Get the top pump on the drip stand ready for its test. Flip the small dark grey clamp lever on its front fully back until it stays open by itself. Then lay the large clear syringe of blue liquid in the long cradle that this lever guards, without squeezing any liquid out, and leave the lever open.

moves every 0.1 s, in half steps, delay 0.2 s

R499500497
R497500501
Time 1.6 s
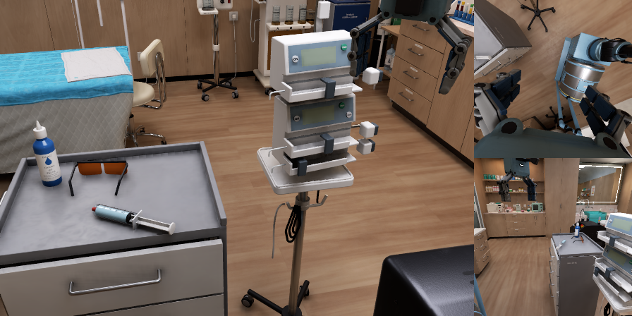C530 R562557406499600501584501445120

R498502506501496498500
R500506526503490497500
R502512553506482496500
R505516582510474497500
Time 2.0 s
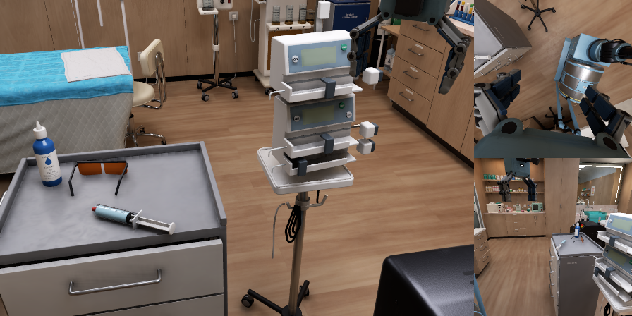C530 R562557407500600501585501447120

R511520606512466496500
R514520625515462495500
R513518633515462495500
R508516635517462496500
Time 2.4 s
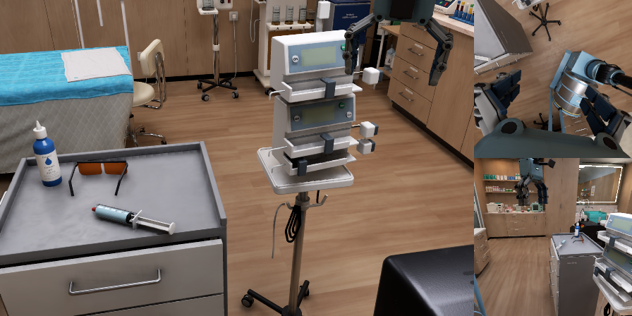C530 R565561425502600508594501465120

R503516635516460498500
R496518637518460499500
R492520637517460500500
R486524635519462501500
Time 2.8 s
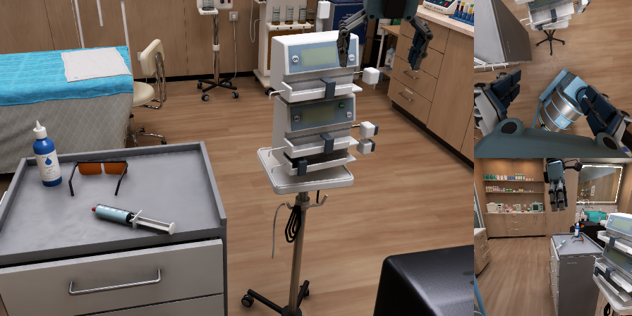C530 R567565453501599517600501492120

R484530634519462501500
R483534622516464502500
R483538612514466503500
R483538588512474503500
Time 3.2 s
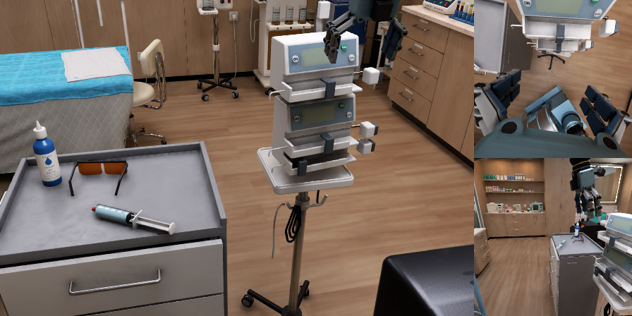C530 R565570481494596527598500520120

R488536562510482502500
R490526535
R495514517504498502500
R496506505
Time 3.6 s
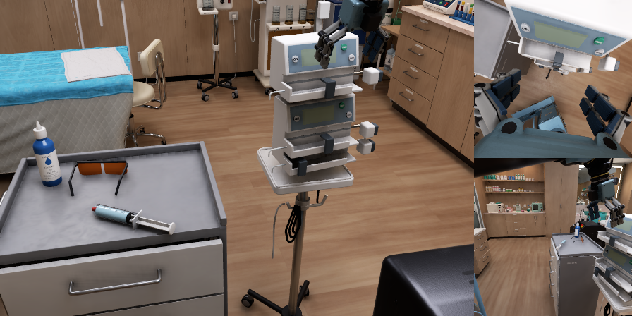C530 R563578498488594531593500536120

hold
hold
hold
hold
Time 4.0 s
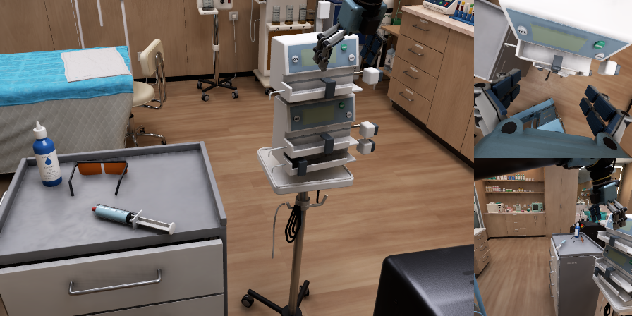C530 R563580500487594532593500536120

hold
R497498497
hold
R497498497
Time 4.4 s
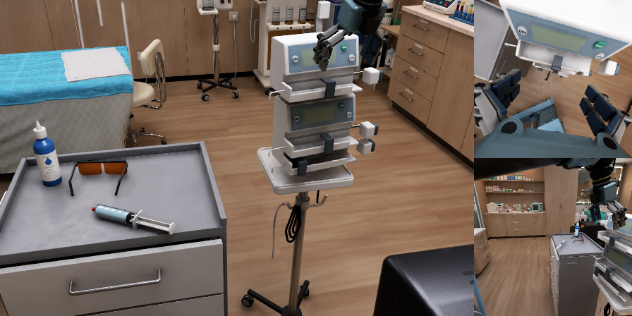C530 R563580500487594532593500536120

R497498497
hold
R498500499500500500470
R497510503
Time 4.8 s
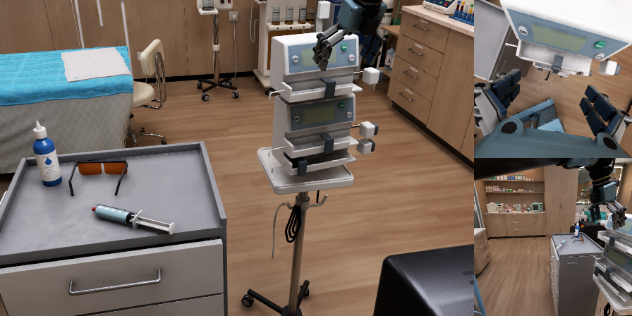C530 R563579499487594532593500536120

R495524511500500500460
R491546522500500500460
R488558530502500501465
R489560528
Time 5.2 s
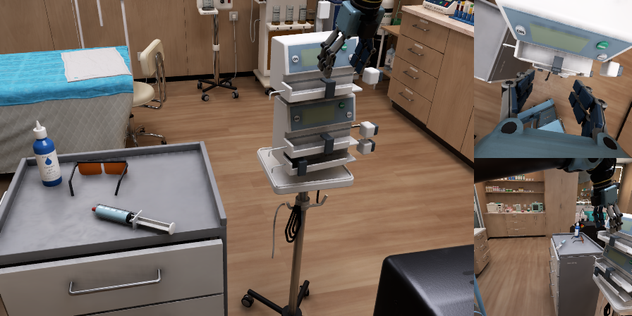C530 R562583501487594532593500536073

R492548519501500498487
R496532509
R497516501
hold
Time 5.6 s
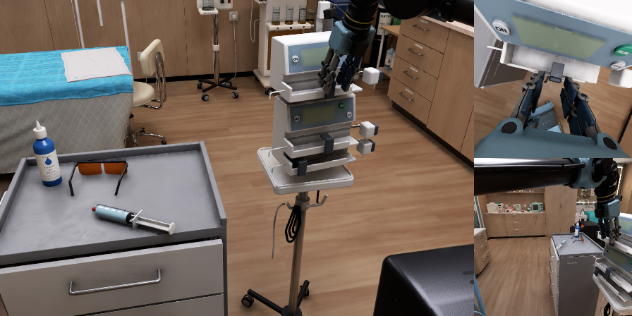C530 R561594507488594532593500536042

hold
R499498497500500500479
hold
hold
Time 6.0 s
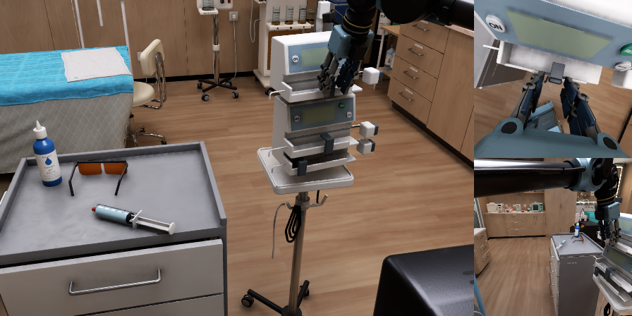C530 R561596507488594532593500536039

hold
R497498497502500501500
R498500495504500502500
R500500489507500503500
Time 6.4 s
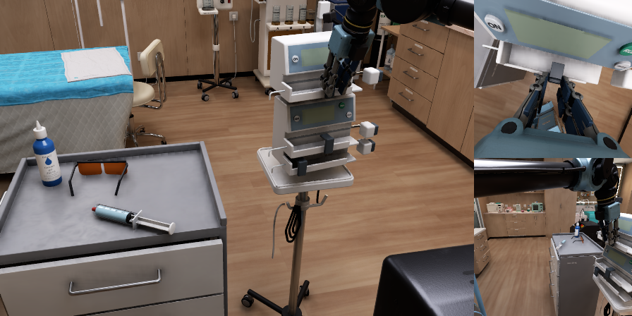C530 R561596507488594532593500536026

R504506480513500505500
R508510471519500508500
R509518467522500509500
R508522471522498509500
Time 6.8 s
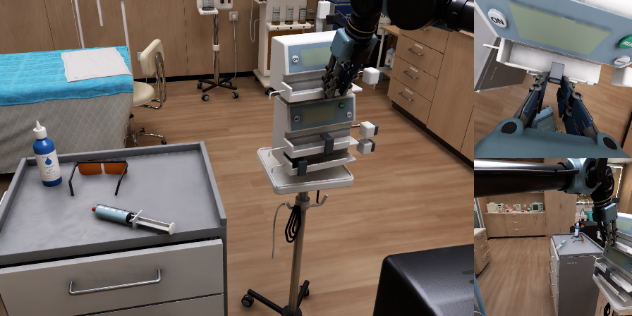C530 R562596505485590540593500536026

R508526475522498509500
R506530479520498508500
R504530484519498508500
R503526488517498507500
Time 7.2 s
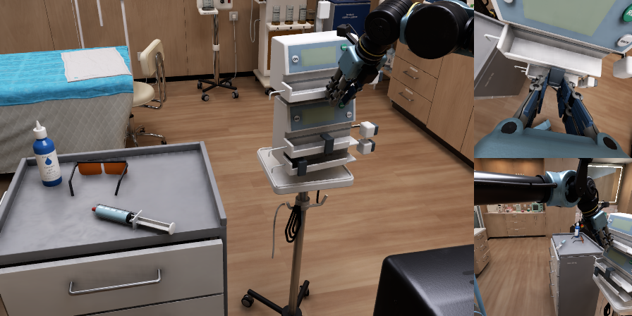C530 R563601500479581555593499536026

R501518492509500504500
R500510494504500502500
hold
hold
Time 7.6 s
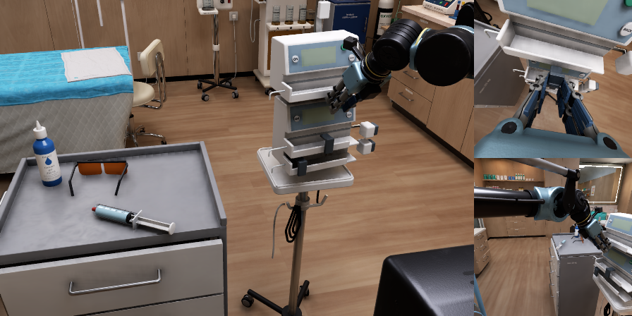C530 R564604499475573564593500536026

R500506494496500498522
R500502494
R499498491
R497488486
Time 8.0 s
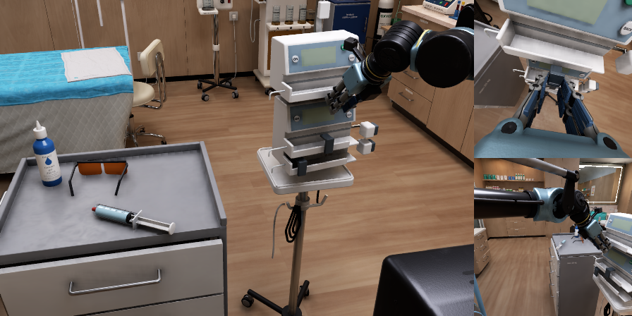C530 R564605499475573564593500536033

R493476465
R480468444
R446470426
R410480418498502499500
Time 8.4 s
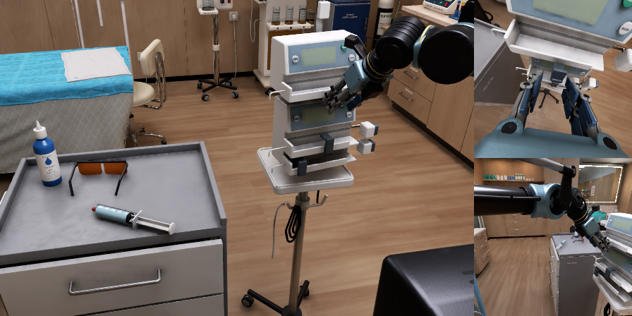C530 R563602494475574563593500536048

R385494421494504498500
R373506429488508497507
R369516436482514497500
R367522439478518495515
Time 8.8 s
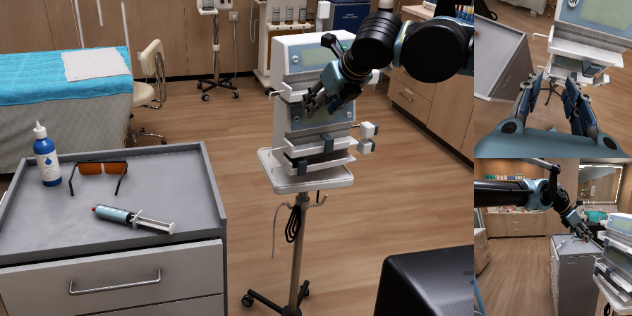C530 R545598479478575562594500534048

R366526443476522497500
R364528447475522498509
R363530449474522500500
R364532451473522502509
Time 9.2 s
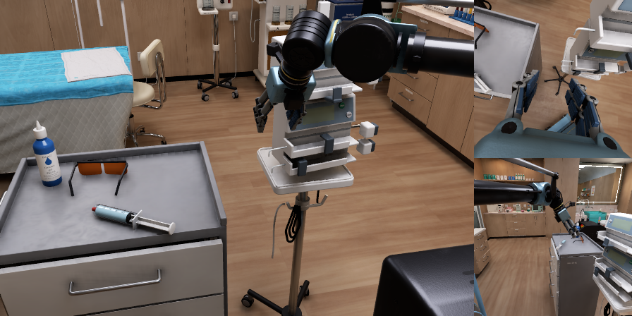C530 R518603468487584553598502520067

R363536455473522502500
R364538458473522502509
R364542458472522504500
R364544458474522507509
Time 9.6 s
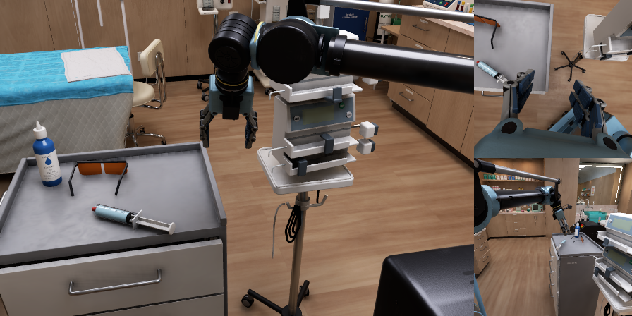C530 R491610458494592538600505504084

R364548462475522507500
R365552465475522507510
R372556469475522507500
R378558472477522510510
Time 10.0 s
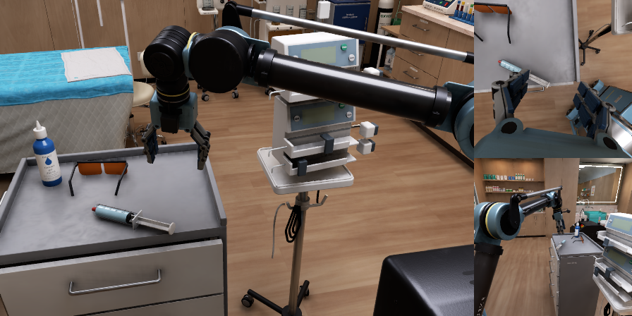C530 R464619451495597523599508486100

R387562480478520511500
R396564484481518510506
R419560493486514507500
R442550498491508507500
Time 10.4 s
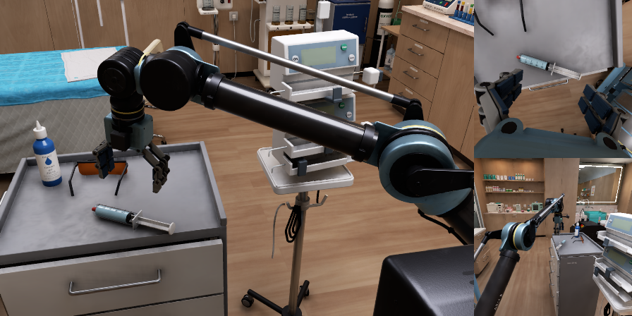C530 R440631446491599509595511470117

R467534502
R482518501
hold
R496500500
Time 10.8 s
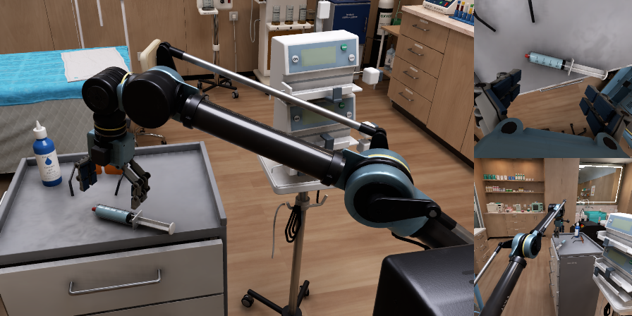C530 R430640445488599504593512465120

R497500501500502500500
hold
R498498499500500500500
hold
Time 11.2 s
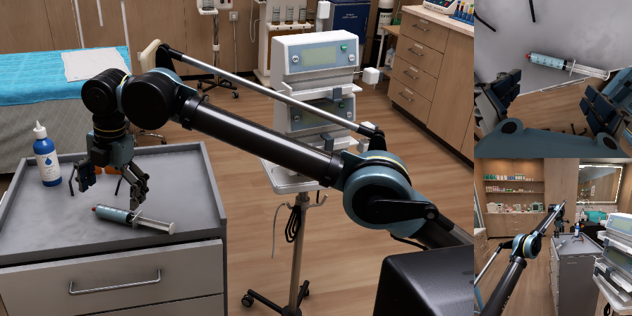C530 R430641446488599504593512464120

R499500497500500500470
R502506494499500497500
R508516490500500496460
R518532483499500493460
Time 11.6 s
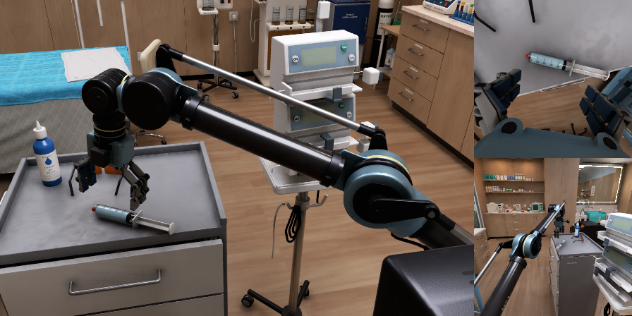C530 R430641446488599503593512464118

R529546475496498488460
R529552475497498486460
R523550481497498486467
R512540487497500490500
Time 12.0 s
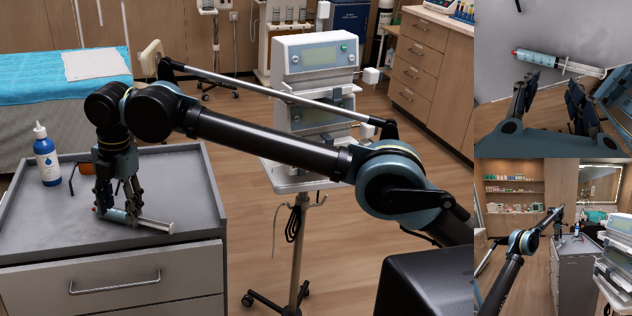C530 R435648442494600501593506465050

R504528495498500495500
R502514501499500497497
R501506507
R501500507
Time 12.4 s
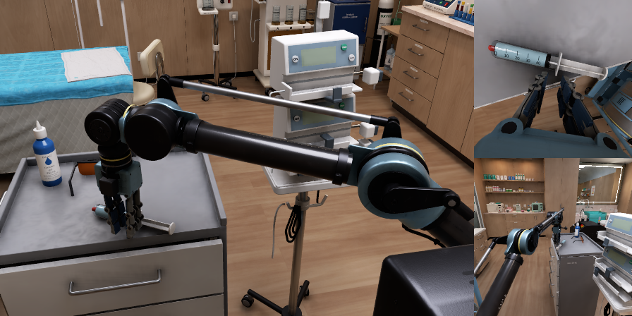C530 R437656440499600500594501465026

hold
hold
R498500499500500500494
hold
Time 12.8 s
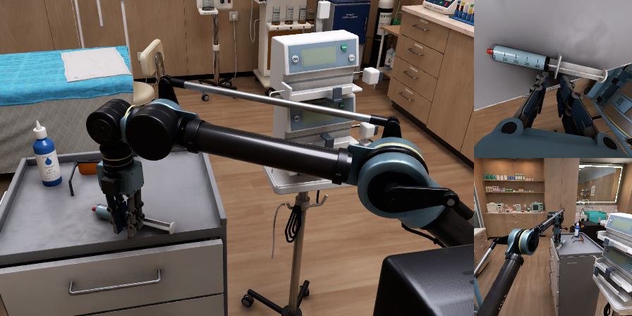C530 R438656441500600500594500465025

hold
R498498499
R498498499500500500481
hold
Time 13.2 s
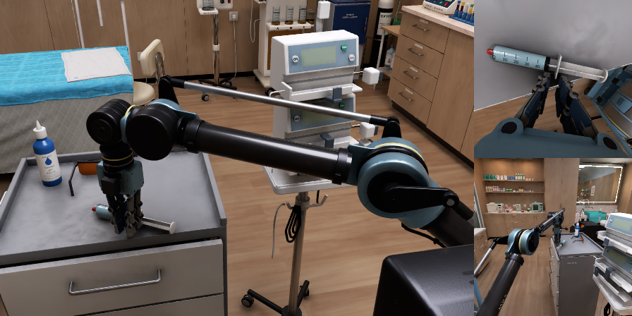C530 R438656441500600500594500465019

hold
hold
R499496497
R499488497
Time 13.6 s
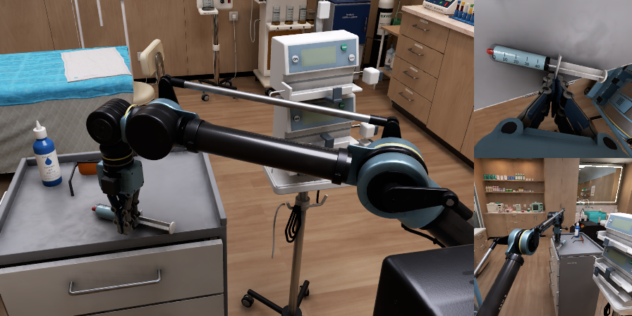C530 R437656442500600500594500465002

R499472497
R498450499
R498438499
R498450499
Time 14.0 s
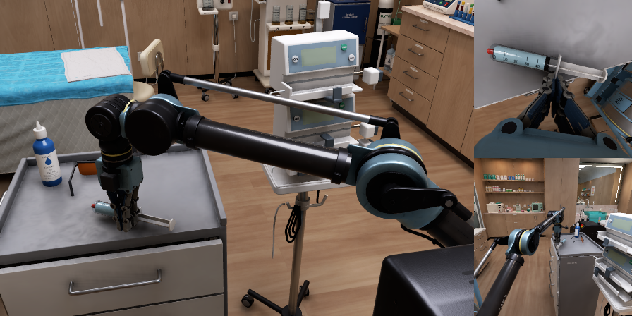C530 R438652441500600500594500465002

R499472497
R499488497
hold
hold
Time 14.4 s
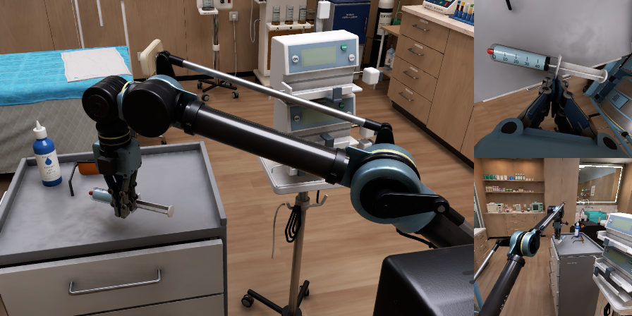C530 R438644441500600500594500465002

hold
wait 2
R497498501
hold
hold
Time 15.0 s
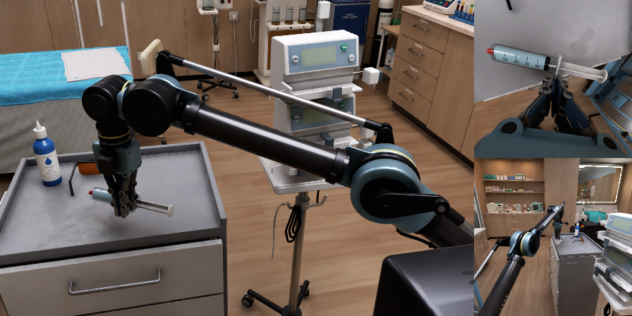C530 R438644441500600500594500465002

hold
R501494498
R506486496502498501500
R522468494502494501500
R540448492500492500500
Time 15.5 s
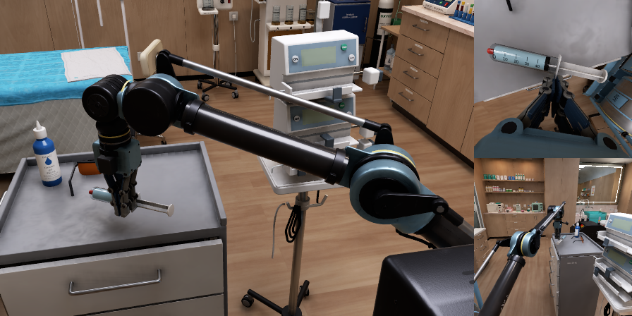C530 R438643442500600500594500465002

R566428497500488500500
R586418501500486500500
R604416505500484500500
R610422510501484498500
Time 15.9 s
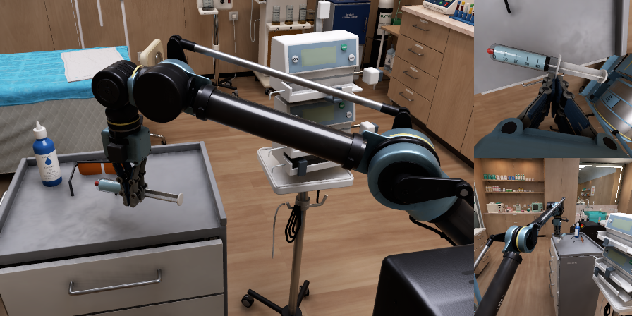C530 R446634441500600500596500470002

R614428516501484498500
R616432523503486499500
R615436530502486501500
R618440535501484498500
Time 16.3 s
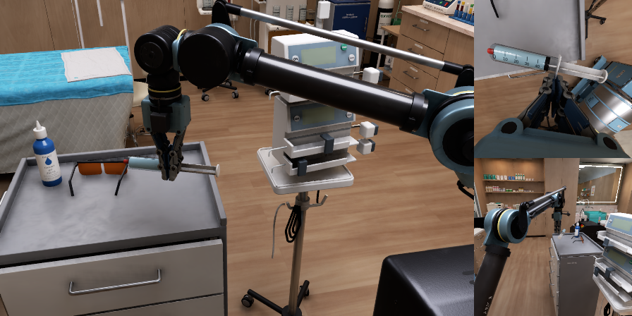C530 R468618443500600500598500482002

R617444537501484498500
R616446543501484498500
R615448547500484500500
R614452553501484498500
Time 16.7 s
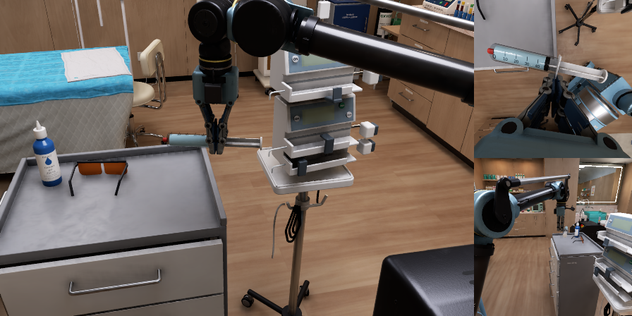C530 R492606450500600500600500492002

R614454555503486499500
R611456560503486499500
R609458566503484499500
R608462570501484498500
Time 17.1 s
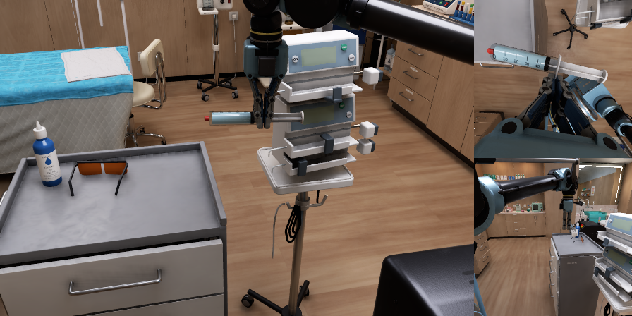C530 R517596460500600500600500504002

R606464573501484498500
R604468579503484499500
R600472584503486499500
R596480589503486499500
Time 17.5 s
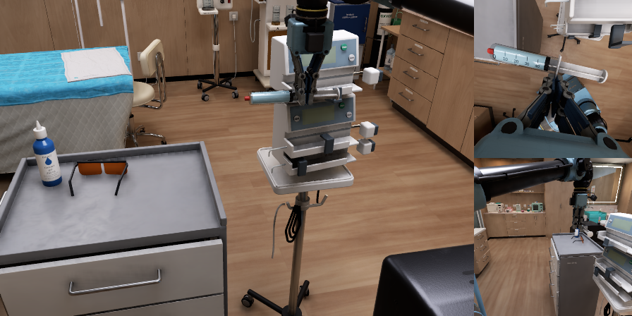C530 R540588474500600500599500515002

R584488590503484499500
R572496588503484499500
R553508578503486499500
R536520566501488498500
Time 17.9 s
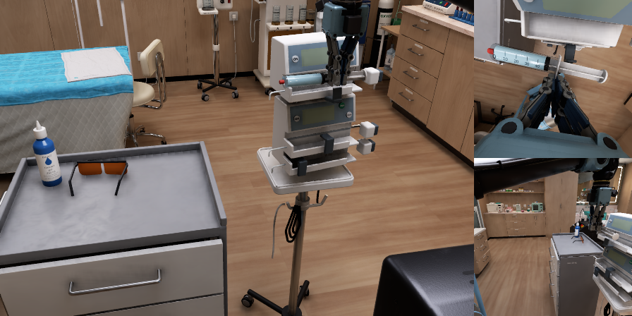C530 R560584491499600500597501526002

R516524545501492498500
R503522529
R497514514502498501500
R497508507
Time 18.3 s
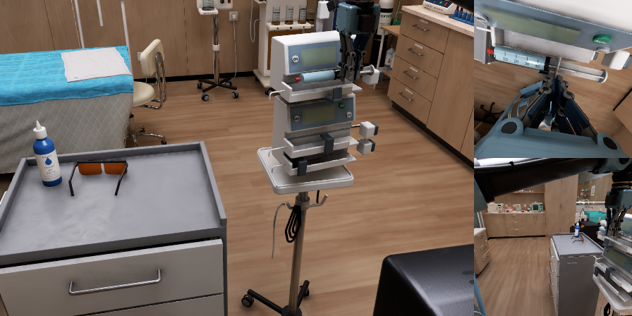C530 R569587505500600500594500534002

hold
hold
hold
R496500498
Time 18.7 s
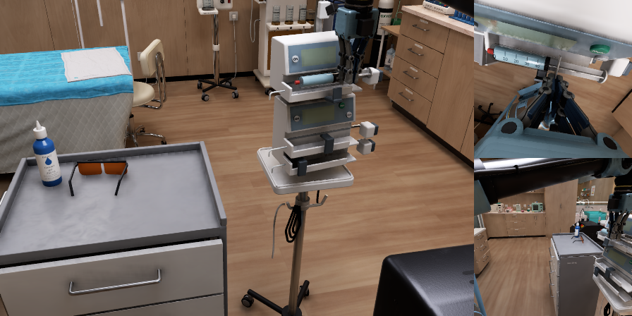C530 R569589507500600501594500535002

R497504501
R498508504500498500500
R498508504
R496506505
R495504507
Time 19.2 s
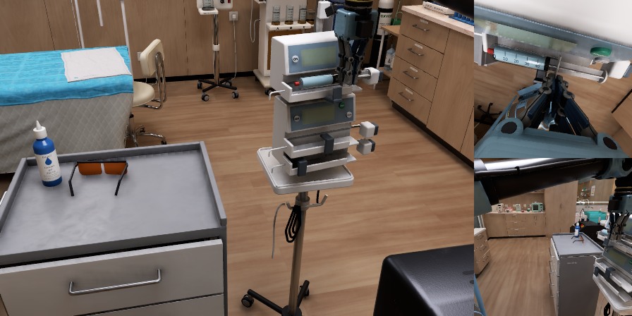C530 R569591508500600501594500535002

R494504509
R495502507
R493500506
R493498508
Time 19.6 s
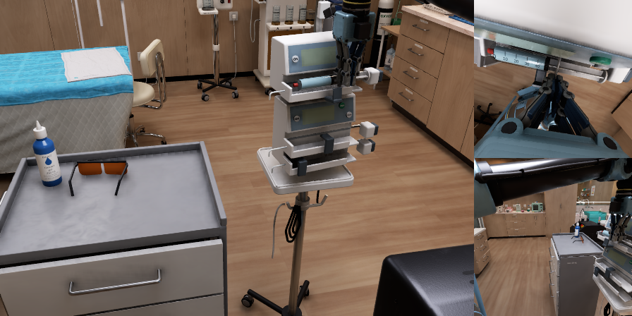C530 R568592510500600501594500535002

R492500510
R494500509
R494500509
R494500504
